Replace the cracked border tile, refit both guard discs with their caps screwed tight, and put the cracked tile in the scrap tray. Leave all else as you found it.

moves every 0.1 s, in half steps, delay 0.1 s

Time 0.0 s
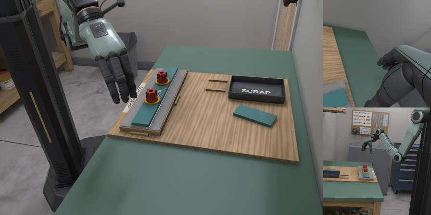C535 R466590407507600497542495409115t519487648i527625649m505626650r484626645e417587495

hold
Rm500498500
Ri497500500m500477498r500488501
Ri495500500m501448482r500451492
Ri493500499m502436455r502430465
Rm502455450r503442438
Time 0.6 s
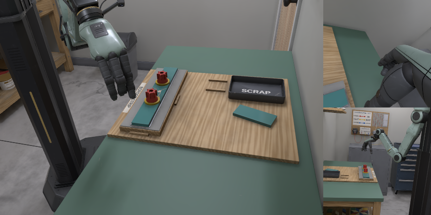C535 R466590407507600497542495409098t519487648i523624649m506584639r483590643e417587495

Rm502481465r503474446
Rm501496487r501495471
Rm500498492r500500491
Ri500501500m500500494
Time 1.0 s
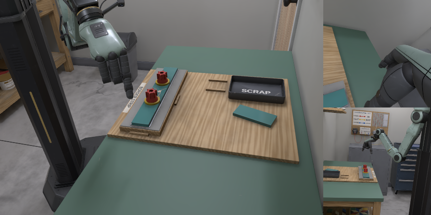C535 R466590407507600497542495409081t520487647i520621650m508553595r486549581e417587495

R505496514493502497500t500503501i500497500m500500496
R513492534484504491500t500507501i500493500
R524492561479508487500t500510501i500491500
R533500581482512488500t500511500i500491500
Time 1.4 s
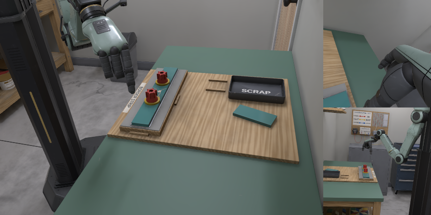C535 R469589411511599490539486409073t520492649i520615650m508553590r486549580e416589501

R540512589490514492500t500510500i500495500
R541522586501514497500t500510500i500495500
R540530577512514504500t500505500i500495500
R539534568521514513500t500504500
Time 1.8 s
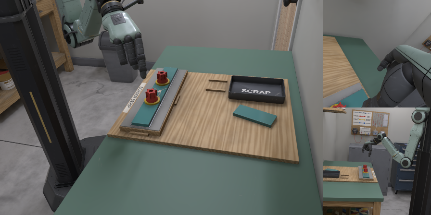C535 R477592430514598483529480406056t520505649i520607650m508553590r486549580e411593518

R534530554523510516500t500505500i500495500m500500499
R527524540522506519500t500516500i500485500m500500496r500500497
R515514522517502515500t499500500i500499500m500499500r500499500
R506504508t500496500i500505500m500500501r500500501
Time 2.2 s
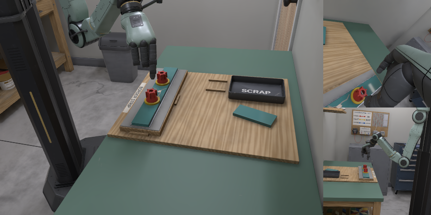C535 R483598442501600498523498403040t520516649i520595650m508553587r486549578e417592516

R498500501503500501500
hold
R500500500
R503506501
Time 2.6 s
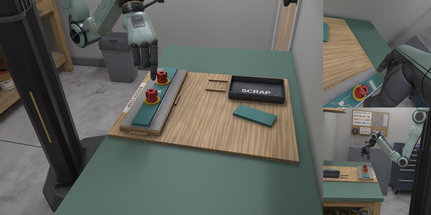C535 R483598442500600500523500403051t520509649i520604650m508553589r486549580e419592515

R502518499e500518500
R500530500e502534499
R498532501e502536499
R500520500e500524500
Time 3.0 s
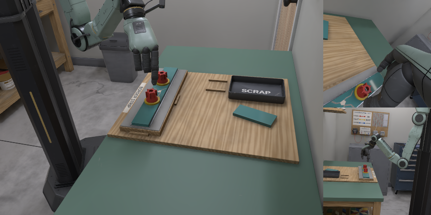C535 R483603442500600500523500403051t520509649i520604650m508553589r486549580e419596515

hold
hold
hold
hold
R497518499t500502500i500499500
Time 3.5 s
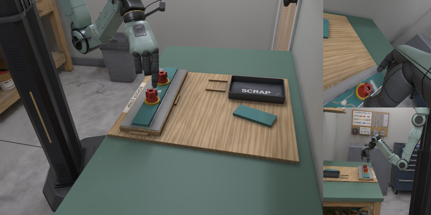C535 R483605442500600500523500403051t520509649i520604650m508553589r486549580e419598515

R497536499t500505500i500496500
R494540499500498500500t500508500i500492500
R493534497t500510500i500490500
R495530496t500511500i500489500
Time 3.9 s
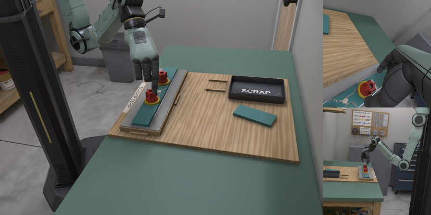C535 R483611442500600500524500403044t520513649i520599650m508553589r486549580e416599517

R499526498t500510500i500489500
R498522501t500510500i500489500
R498518501t500509500i501489500
R500512500t500510500i501489500
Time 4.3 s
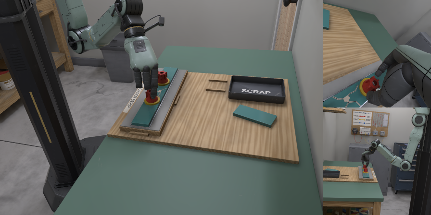C535 R482617442500600500524500403025t520526649i520586650m508553589r486549580e413600519

R500508500t500509500i500494500
Rt500504500i500499500
R500502500t500504498i501493498
Rt501515495i503481494m500500497r500500497
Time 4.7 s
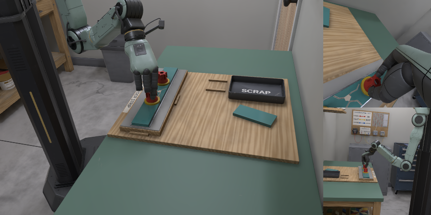C535 R482619442500600500524500403012t520534649i521579651m508553589r486549580e412600520

Rt502525491i505472490m500500496r500500496
R500500500500498500500t502529489i505468487
Rt503530489i505468487m500500496r500500497
Ri500470487m500500496r500500497
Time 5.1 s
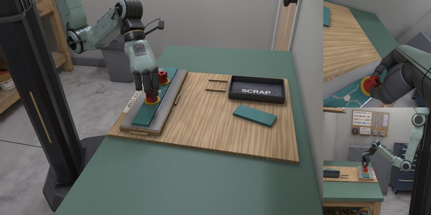C535 R482619441500600500524500403007t516537648i531574650m508553586r487549576e412600520

R503498501500498500500t510527491i495472488m500500496r500500497
R498498501500488500500t510525492i502475490m500500496r500501497
R497498502500472500500t507521493i503480493m500500496r500501497
R498500501500454500500t505513496i501487496r500501497
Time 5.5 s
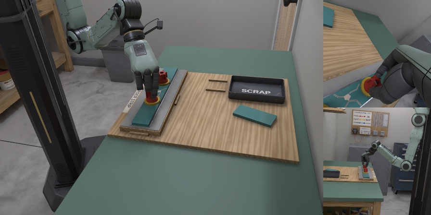C535 R482619441500600500531500405010t519536648i522575650m508553580r486549572e411600520

R499500503500440500500m500500497r500501497
R499500503500432500500t501514496i502484495m500501497r500501497
R500500500500430500500t502519494i504478493r500501498
R500498500502434499500t502523493i505474491r500501499
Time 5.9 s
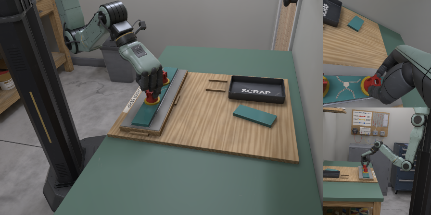C535 R482619441499600499571500429010t522536648i521576650m508554576r486551568e409600520

R498498501502460499500
hold
hold
R502498503500500500500t501517495i501481494
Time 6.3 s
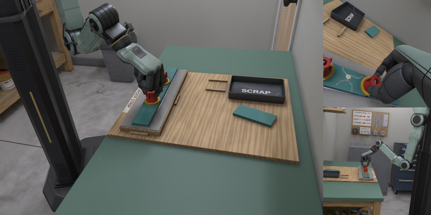C535 R482619441500600500586500449010t521536648i523576650m508554576r486551568e410600516

R501496502t501506498i500493498
R501494502t501500500i501500500
R501494504t501499500i501500500
R496494512i501500500
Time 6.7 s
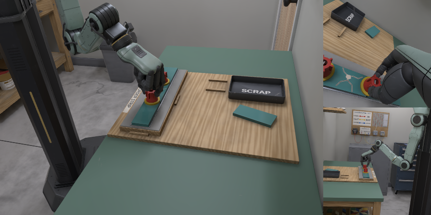C535 R482619441500600500586500449012t521534648i523578651m508554576r486551568e410600516

R493494519t501500500i500500499
R495494525500498500500t501497500i500500499
R495496528500496500500t500493500i499502499m500499504r500499503
R487498531t499492500i498504498m500499507r500498507
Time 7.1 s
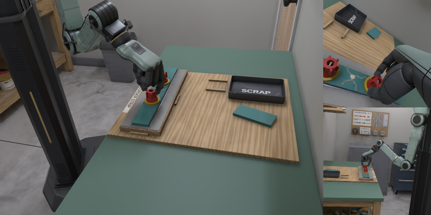C535 R481617445500600499586499450017t521533648i522584651m508554576r486551568e409600518

R478498532503496501500i498504498m500501508r500497508
R470498523503494501500i498501499m500500507r500498507
R463500510500496500500t499499500m500500506r500499505
R462500494500496500500i498497500m500499505
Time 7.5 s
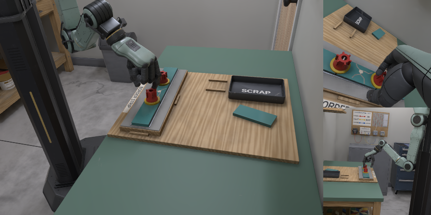C535 R476617451500600500588500453027t520526648i520591649m508553585r487548577e405601523

R464500479501496502500i498496500r500500502
R475500463500496500500i499497500
R488500457500496500500i499498500
R503500457
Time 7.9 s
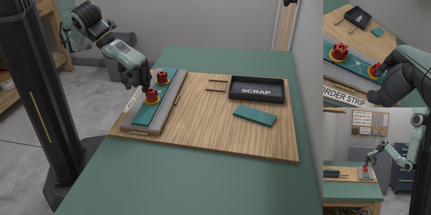C535 R470617446501600500590499456024t520526648i520585649m508552589r487548579e405601523

R519498463499496503500
R529498475
R537500487500496500500i498502500
R537500504499496498500i498503500
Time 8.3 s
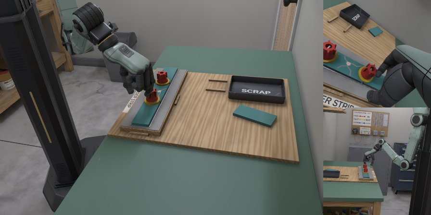C535 R474617439499600500591501459024t519526648i520584649m508552589r487548580e409600515

R533500521500496500500
R524500532500496500500i498503500
R511498538500494500500i499501500
R495498539500494500500i499499500
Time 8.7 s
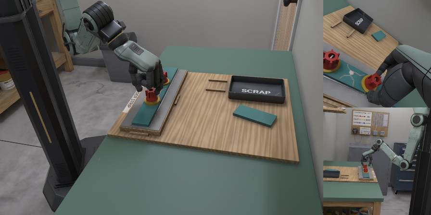C535 R480617443500600500592500461026t519526648i519589650m508553589r487548580e410599514

R480500535
R470500523502496499500i499497500
R462498509502494499500i499496500
R463498491500494500500i500495500
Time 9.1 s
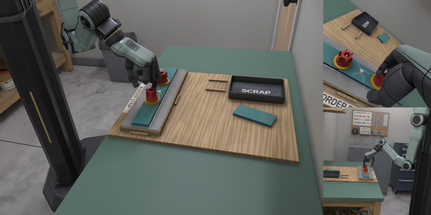C535 R476616450500600500594500465027t519526648i519591650m508553589r487548580e407600520

R466500477i500494499
R475500463500498500500
R488500457500496500500
R504498459501496502500
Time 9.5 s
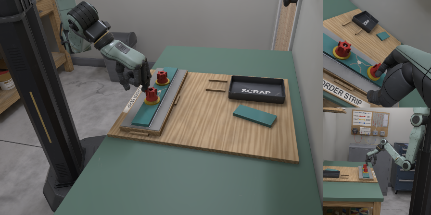C535 R469616445501600500595499469024t519526648i520584650m508552589r487548580e406600519

R518500466501496502500
R529500475498496501500i499502500
R535500488498496501500i499503501
R538498506500496500500i498504501
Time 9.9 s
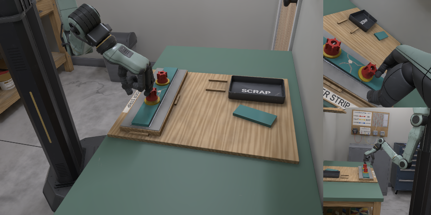C535 R474616438500600500596500472023t519526648i520583649m508553589r487548580e410599511

R535498520500496500500i498504501
R522500533500494500500i499503500
R510500539i499502500
R495500539499496498500
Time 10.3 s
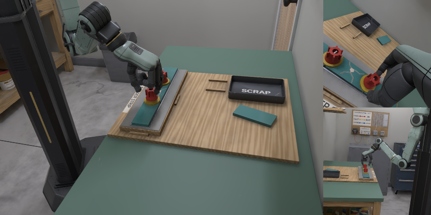C535 R480616442499600500597501475026t519526648i519589651m508553589r487548580e412599510

R480498535499494498500i499498499
R470500523502494499500i500497499
R462500509501496502500i500496499
R464498493501496502500i500496499
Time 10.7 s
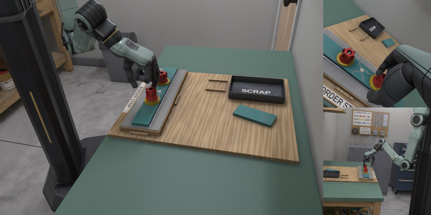C535 R475616449500600500598500479027t519526648i519590650m508553589r487548580e409600516

R467498479500496500500i500495499
R475500464500496500500i500496500
R488500457501496502500
R505498458501496502500
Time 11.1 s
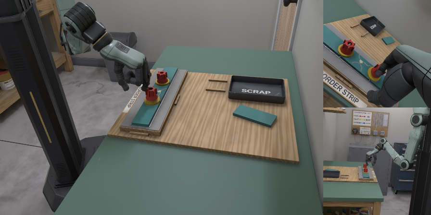C535 R469616444500600500598500482024t519526648i520585650m508553589r487548580e408600514

R519498463500496500500
R529500475498496501500
R537500490498496501500i499502500
R538500506500496500500i499503500
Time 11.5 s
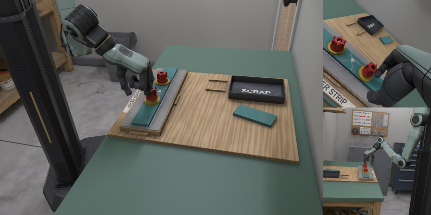C535 R473615437499600500599501486023t519526648i520583650m508553589r487548580e411598506

R534500518499496498500i499504501
R524500532500496500500i499505501
R513500537500496500500i499502500
R511504517i500500499
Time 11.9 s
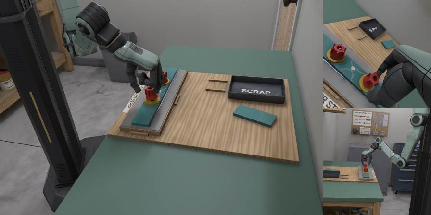C535 R480615441499600500599501489025t519526648i519587650m508553589r487548580e413598506

R514510493
R513508487i500499500
hold
hold
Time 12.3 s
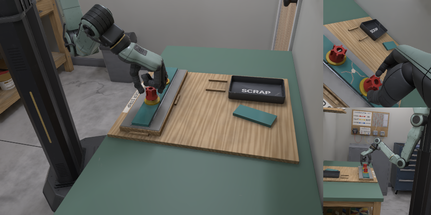C535 R482617441500600500599500489025t519526648i519587650m508553589r487548580e414598507

hold
hold
hold
R500500500500486500500t500503500i500497500
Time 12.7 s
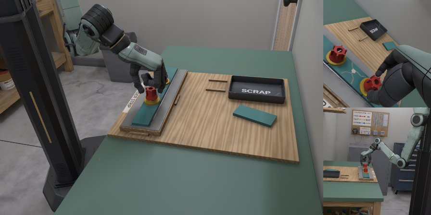C535 R482617441500600500599500489025t519526648i519587650m508553589r487548580e414598507

R498500501500476500500t500506500i501493500
R500500500500476500500t500509500i501490500
R500500500502480499500t500499500i500499500
R500500500502488499500t501507498i501493498m500500499r500501499
